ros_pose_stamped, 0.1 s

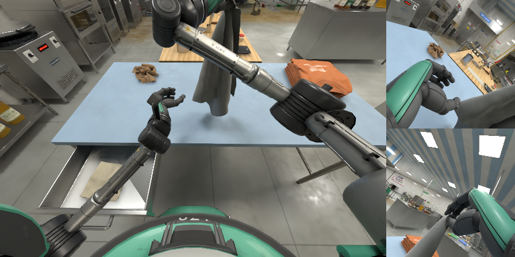R 578 -100 1267, 61 -65 -45, 30 -33 89, 0, tips 16 44 122, 21 58 125, 4 55 124, -13 53 122, -28 55 109. L 506 59 1029, 77 -61 -20, -62 -78 0, 34, tips 15 -22 124, 21 -71 125, 4 -72 125, -13 -72 122, -27 -74 109. Base. Head 0 48. Camera 114 0 1333, 61 0 -80, 0 -100 0
right_pose: {position: {x: 0.5783, y: -0.0998, z: 1.2668}, orientation: {x: 0.791, y: 0.312, z: 0.193, w: 0.489}}
right_gripper: {position: 0.0000}
right_thumb: {thumb_x: 0.0161, thumb_y: 0.0441, thumb_z: 0.1219}
right_index: {index_x: 0.0214, index_y: 0.0575, index_z: 0.1246}
right_middle: {middle_x: 0.0045, middle_y: 0.0552, middle_z: 0.1240}
right_ring: {ring_x: -0.0126, ring_y: 0.0526, ring_z: 0.1216}
right_little: {little_x: -0.0275, little_y: 0.0545, little_z: 0.1094}
left_pose: {position: {x: 0.5056, y: 0.0589, z: 1.0288}, orientation: {x: 0.730, y: -0.254, z: 0.599, w: 0.210}}
left_gripper: {position: 0.0340}
left_thumb: {thumb_x: 0.0150, thumb_y: -0.0224, thumb_z: 0.1242}
left_index: {index_x: 0.0213, index_y: -0.0713, index_z: 0.1254}
left_middle: {middle_x: 0.0044, middle_y: -0.0717, middle_z: 0.1251}
left_ring: {ring_x: -0.0126, ring_y: -0.0716, ring_z: 0.1216}
left_little: {little_x: -0.0275, little_y: -0.0741, little_z: 0.1091}
base: {forward: 0.0000, left: 0.0000, turn_left: 0.000}
head: {pan: 0.000, tilt: 0.838}

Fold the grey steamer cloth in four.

right_pose: {position: {x: 0.5783, y: -0.0997, z: 1.2670}, orientation: {x: 0.791, y: 0.312, z: 0.194, w: 0.489}}
right_thumb: {thumb_x: 0.0169, thumb_y: 0.0528, thumb_z: 0.1188}
right_index: {index_x: 0.0204, index_y: 0.0502, index_z: 0.1221}
right_middle: {middle_x: 0.0046, middle_y: 0.0528, middle_z: 0.1230}
right_ring: {ring_x: -0.0126, ring_y: 0.0529, ring_z: 0.1216}
right_little: {little_x: -0.0274, little_y: 0.0549, little_z: 0.1094}
left_pose: {position: {x: 0.5055, y: 0.0589, z: 1.0291}, orientation: {x: 0.730, y: -0.254, z: 0.599, w: 0.210}}
left_gripper: {position: 0.0339}
left_thumb: {thumb_x: 0.0149, thumb_y: -0.0226, thumb_z: 0.1242}
left_index: {index_x: 0.0213, index_y: -0.0712, index_z: 0.1255}
left_middle: {middle_x: 0.0044, middle_y: -0.0716, middle_z: 0.1251}
left_ring: {ring_x: -0.0126, ring_y: -0.0715, ring_z: 0.1216}
left_little: {little_x: -0.0275, little_y: -0.0739, little_z: 0.1090}
base: {forward: 0.0001, left: 0.0000, turn_left: 0.000}
